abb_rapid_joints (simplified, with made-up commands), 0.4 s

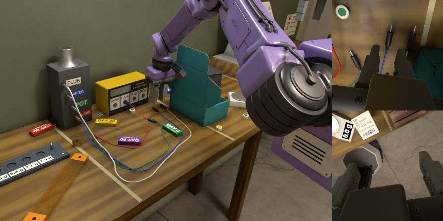R joints 144 55 51 76 67 132 146, 510 -419 344, 0 0 -100, 0 -100 0, 94. L joints 124 -13 -1 73 23 -54 25, 616 164 57, 9 1 -100, 12 -99 0, 26. Torso joints 741. Base. Camera -190 642 510, 74 -48 -47, -51 -86 7
T_ROB_R: MoveAbsJ [144.1,55.3,51.2,76.4,66.8,132.3,145.8], v10, fine, tool0;
T_ROB_R: g_MoveTo 94.0;
T_ROB_L: MoveAbsJ [124.5,-12.7,-1.1,73.3,23.4,-53.7,24.9], v10, fine, tool0;
T_ROB_L: g_MoveTo 25.7;
Set_torso [741.3];
Set_base [0.0,0.0,0.0];

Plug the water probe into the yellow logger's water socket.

T_ROB_R: MoveAbsJ [144.0,55.2,51.2,76.4,66.8,132.2,145.8], v10, fine, tool0;
T_ROB_L: MoveAbsJ [122.8,-12.4,-1.1,71.9,22.9,-53.4,25.1], v20, fine, tool0;
